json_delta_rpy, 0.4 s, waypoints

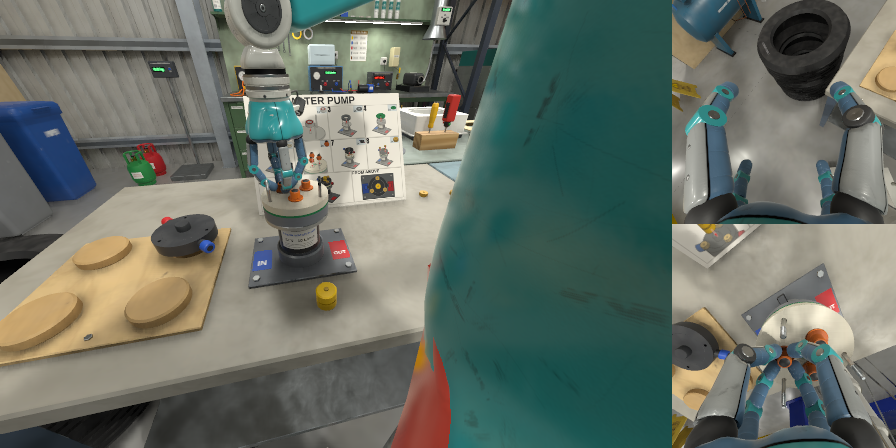R 390 -329 162, 0 -1 -100, -85 52 -1, 15, tips 0 -13 123, 14 0 123, 0 16 123, -15 0 123. L 450 313 284, 71 5 -71, 37 -88 30, 122, tips 0 68 123, 68 0 123, 0 -67 124, -68 0 123. Base. Head -58 35. Camera 123 -75 324, 43 -70 -57, -85 -53 0

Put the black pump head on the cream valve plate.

{"right": {"position": {"x": 0.0, "y": 0.3, "z": 17.9}, "grip": 0.19, "thumb": {"thumb_x": 0.0, "thumb_y": -5.2, "thumb_z": 0.0}, "index": {"index_x": 4.3, "index_y": 0.0, "index_z": 0.1}, "middle": {"middle_x": 0.0, "middle_y": 3.4, "middle_z": 0.1}, "ring": {"ring_x": -3.2, "ring_y": 0.0, "ring_z": -0.1}}, "left": {"position": {"x": 0.2, "y": 0.1, "z": 0.1}, "thumb": {"thumb_x": 0.0, "thumb_y": 0.0, "thumb_z": 0.5}, "index": {"index_x": 0.2, "index_y": 0.0, "index_z": -0.1}, "middle": {"middle_x": 0.0, "middle_y": 0.5, "middle_z": -0.1}, "ring": {"ring_x": 0.7, "ring_y": 0.0, "ring_z": 0.4}}, "head": {"pan": 0.1, "tilt": 0.0}}
